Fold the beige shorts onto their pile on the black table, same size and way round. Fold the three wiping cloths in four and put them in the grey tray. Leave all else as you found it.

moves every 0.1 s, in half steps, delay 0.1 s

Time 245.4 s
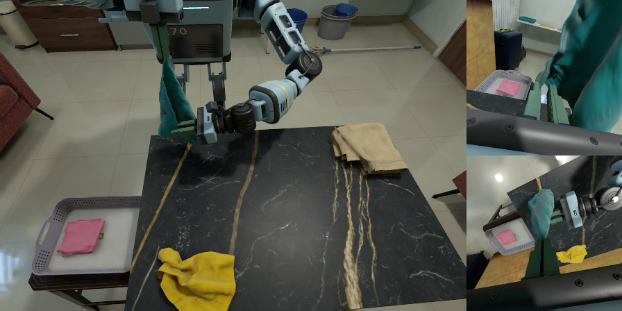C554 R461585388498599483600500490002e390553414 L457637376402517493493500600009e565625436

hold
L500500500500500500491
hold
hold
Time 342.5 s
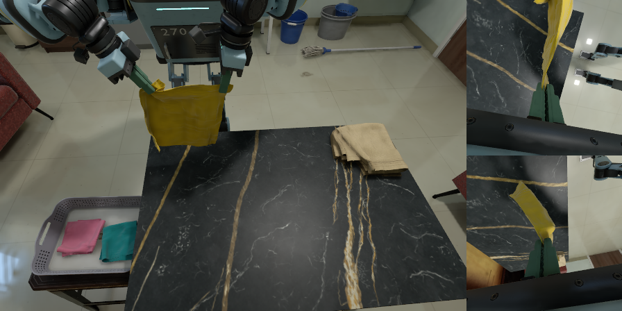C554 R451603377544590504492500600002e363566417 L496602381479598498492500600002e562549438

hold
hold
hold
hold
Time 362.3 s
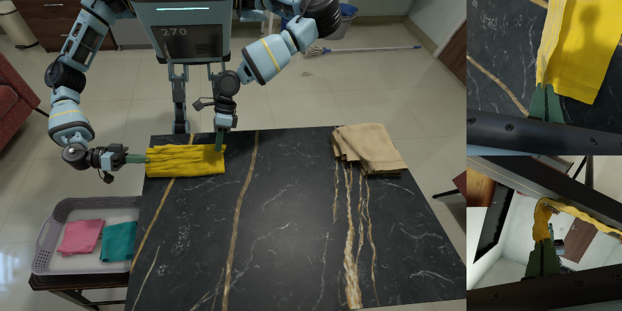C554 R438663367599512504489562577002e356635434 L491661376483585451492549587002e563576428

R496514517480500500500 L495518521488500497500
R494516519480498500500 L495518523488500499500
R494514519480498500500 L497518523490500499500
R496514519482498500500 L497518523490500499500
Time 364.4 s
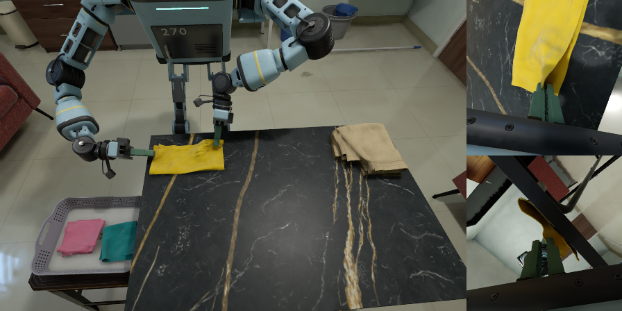C554 R436672379599514502487586550010e349640444 L488673390485577438494562578002e563591427

R499496506 L502502500502500502500
R497496504500500500503
R492496503
R488498501
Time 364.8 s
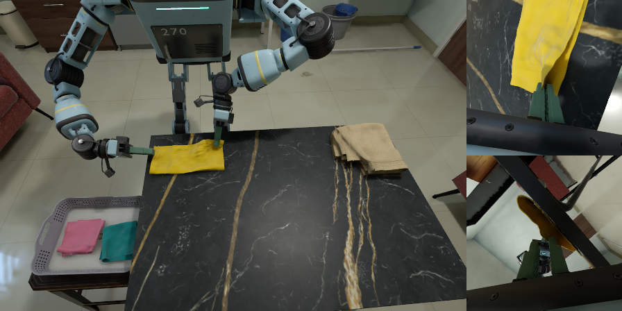C554 R435671380599514502487586549017e348639445 L489673390484577439493561579002e564591427

R482498502
R478498501
R476498499498500500503
R478498499 L500500500500500500510
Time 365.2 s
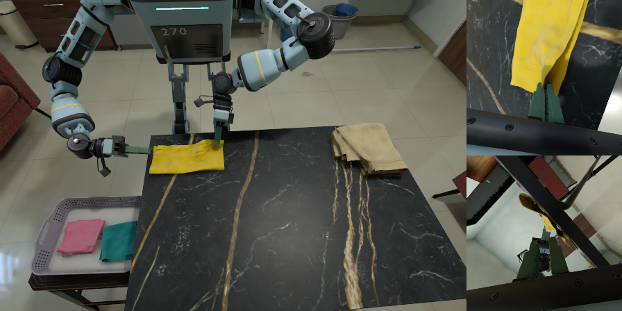C554 R431670381599514502487586549020e346638446 L489673390484577439493561579002e564591427

R482498498 L500500500500500500506
R484498498500500502500 L500500500500500500508
R486498498
R486496500 L500498500500500500511
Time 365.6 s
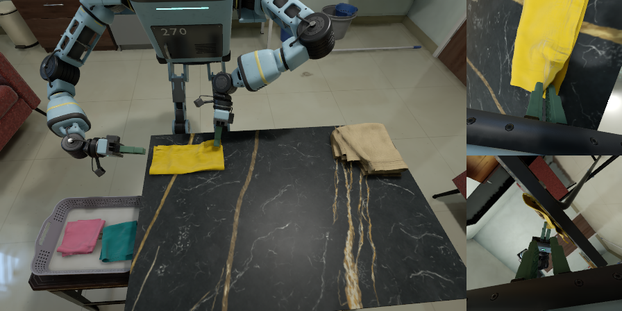C554 R427670380599515502486586549020e344637447 L489673390484577439493561579012e564591427

R488496499500500502503
R490496499
R490494499499500504500 L499500504
R490490499499500504500 L499498508500500500504
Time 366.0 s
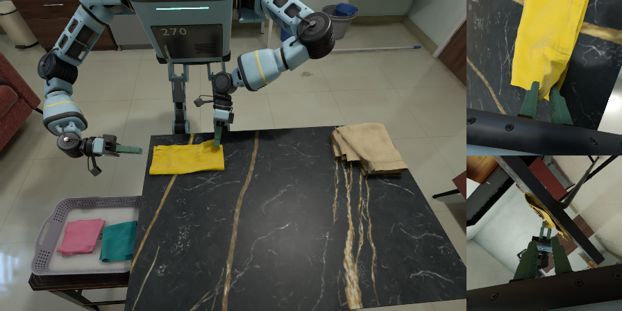C554 R425669380599517502485586548023e343636447 L489672390484577439493561579018e564591427

R490486499499500506500 L497498512502500500500
R492484499497500506503 L498498516e500492498
R494484499495500509500 L498496518504500500500
R496484500495498511500 L498494518506500501504
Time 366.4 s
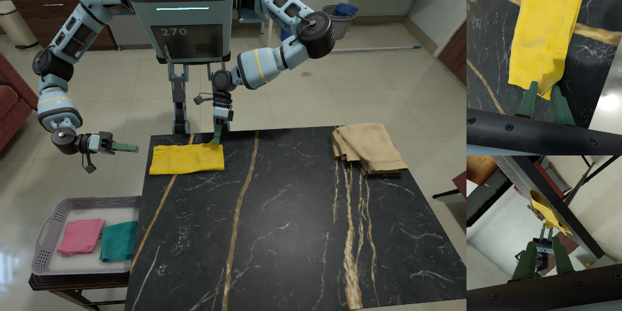C554 R423666380598522501480586546026e340632447 L488672394484579440493560580022e564590427

R498480500494498513500 L498488516508500501500
R498480498494498513504 L500486516508500501500
R502478498494498515500 L502480514512500501500
R504478500492498515500 L503476510514500500500
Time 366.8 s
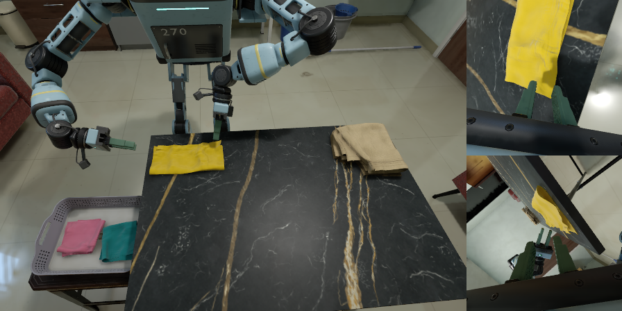C554 R422662380595531502471586542030e337627446 L488669397484582446493554584026e565586428

R502486500493498511500 L502482504508500501500
L502492502
R500500500
hold
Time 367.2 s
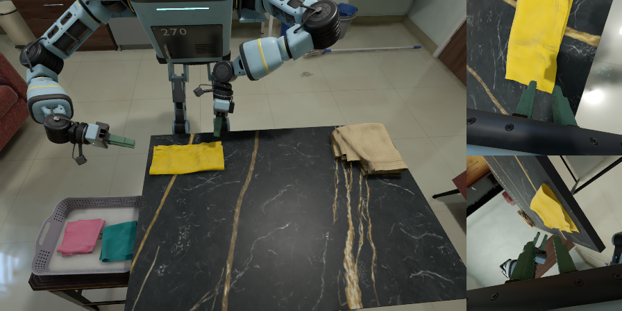C554 R423660380593536502466586539030e336625446 L489666398483584449493551586026e566584428

R500498500500500500503 L500498500502500500503
R504490500497500506500 L504482503506500501500
R510482499494498515504 L511466507510500501504e514458512
R514480498490496519500 L517460508514500500500e516450516
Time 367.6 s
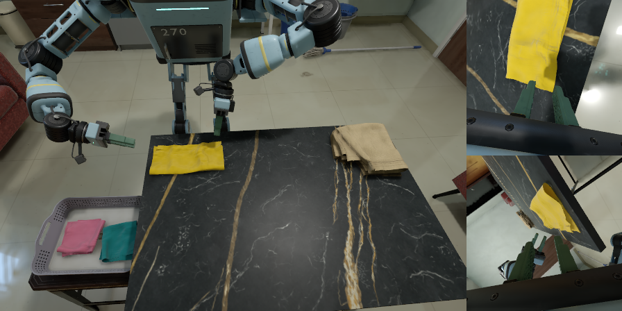C554 R424658379591541501462585537034e335623445 L490663398483586452492547588030e568579430

R514484498490496519500e501486490 L517464506514500502500e519456520
R516488498491496523500e502474480 L521466504512500503500
R520490500491494525505 L525470505512500501500
R524490499489492528500 L529470505512500501500
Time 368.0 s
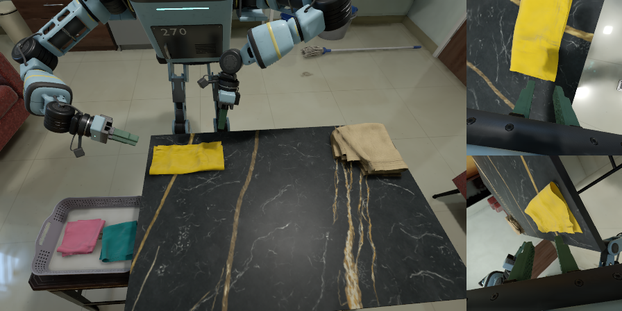C554 R427655379583555501447579529039e336617441 L494655400482590461492538592030e572571435

R530494500491492527500 L531472504512500501503
R534492498491492527500 L535472504512500501500
R534494498491494527505 L537474504512500501500
R536496498489494528500 L537476506510500501500
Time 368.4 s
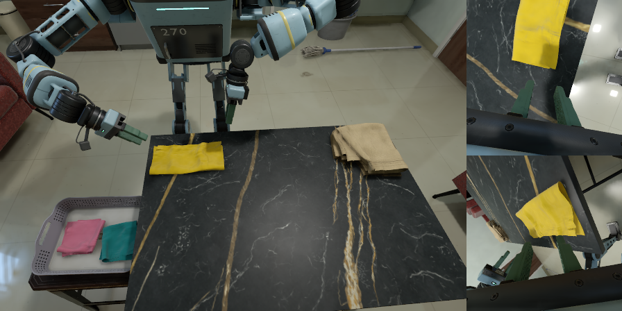C554 R434653378570571501430569521044e341613433 L502649401481593469492530595033e578567441

R536498498489492526500 L537476506510500501503
R536498498489492526500 L537478506512500501500
R536500498491494527504 L537480506512500501500
R536502498493492527500 L537482506510500501500
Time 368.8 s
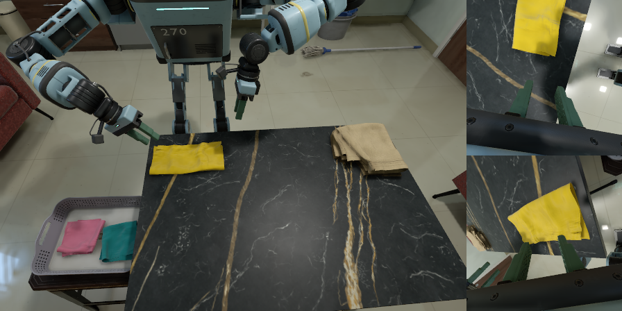C554 R441653378555583498417555512048e349609424 L509645402481595477492522597036e584566448

R534504498495492529500 L535482504508500501500
R534508498497490529500 L535484504506500501500e526518527
R534510496499490528500 L535486506506500499500e527526527
R536512496499490528500 L535488506506500499500
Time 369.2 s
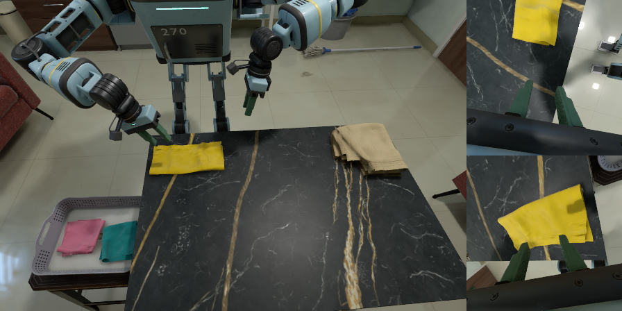C554 R449654377536593499407536504048e362605416 L517641403480596482492516598036e590569455

R536514498499492526503 L535486504506500499500
R536516498499492526500 L535486506506500501500
R536520498499490528503 L535488506506500501500
R538520495497490529500 L537490506506500499500
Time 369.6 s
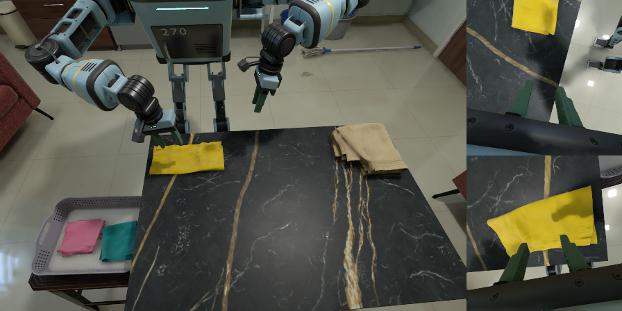C554 R456658376517599500401517498053e378602409 L524638404480597487492512599036e594570460

R536522496499490526500 L535490504506500499500
R528518497498492520500 L525492505
R518512498500496514500 L517496504504500500500
R508504499499498506500 L508498501
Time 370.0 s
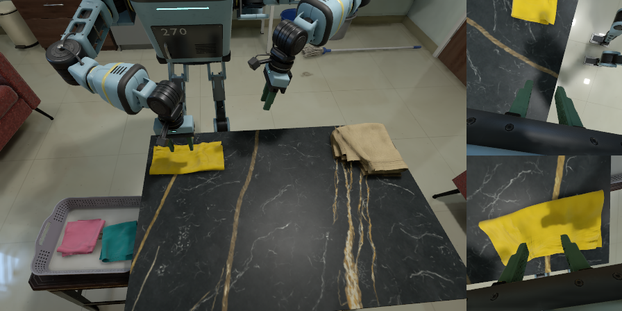C554 R462661375501600500400501492053e392601407 L530636405480597490492509599036e596572464

R502502500 L502500500
hold
R500500500500500500500
hold
R502504500
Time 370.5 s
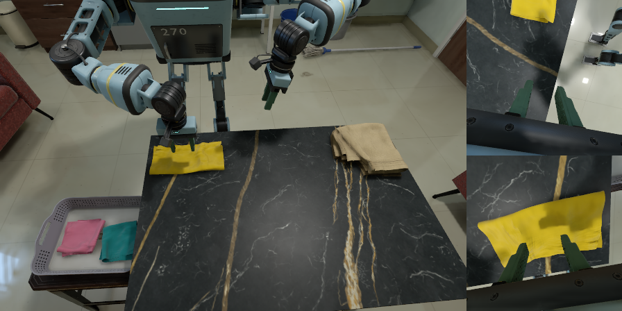C554 R462661375500600500400500492053e392601407 L531636405480598490492508599036e596572464

R502510500
R500520502
R500526502
R502530502
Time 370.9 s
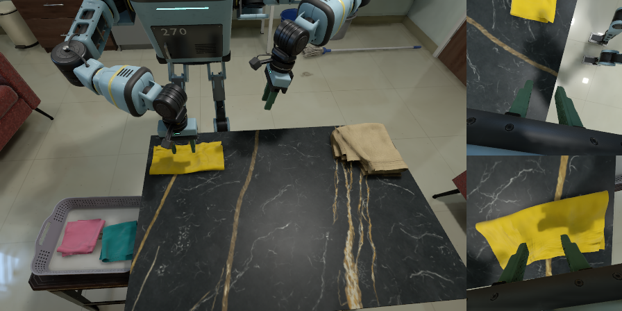C554 R463665375500600500400500491053e393603407 L531636405480598490492508599036e596572464

R502530502500498500500
R502530502
R500530502
R500528502
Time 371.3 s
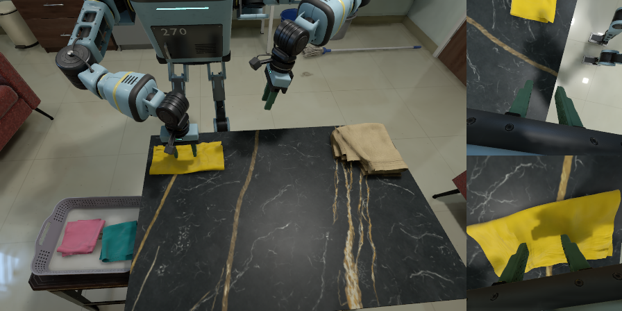C554 R463672376500600500400500490053e394606408 L531636405480598490492508599036e596572464

R502526502
R502520502
R500514502
R500506500
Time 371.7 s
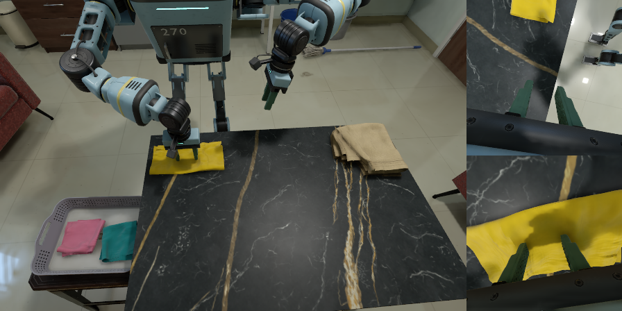C554 R463676376500600500400500490053e394609408 L531636405480598490492508599036e596572464

hold
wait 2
R500502500
R500506500
R500508500
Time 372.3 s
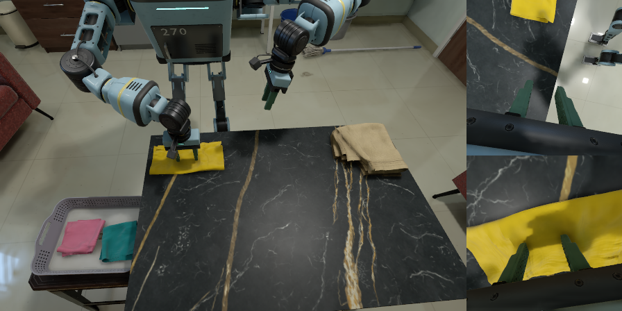C554 R463677376500600500400500490053e394609409 L531636405480598490492508599036e596572464

R500508500
R500508500
R500510500
R500508500
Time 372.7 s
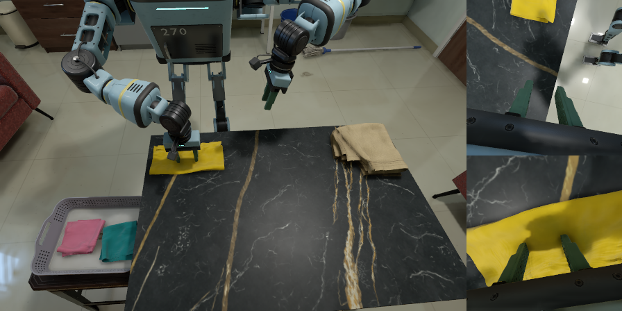C554 R463678376500600500400500490053e395610409 L531636405480598490492508599036e596572464

R500508500502498500500
hold
hold
R500508500500500500492
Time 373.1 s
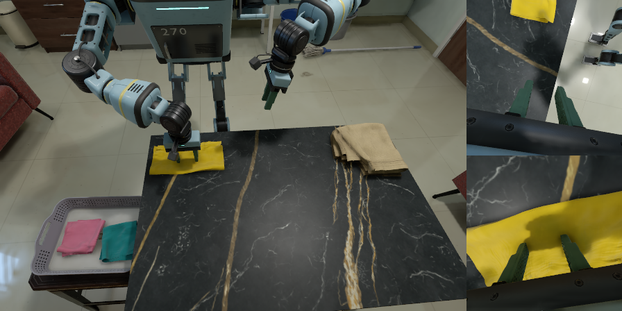C554 R463678376499600500401499490053e395610409 L531636405480598490492508599036e596572464

hold
hold
hold
R500508502502500498493
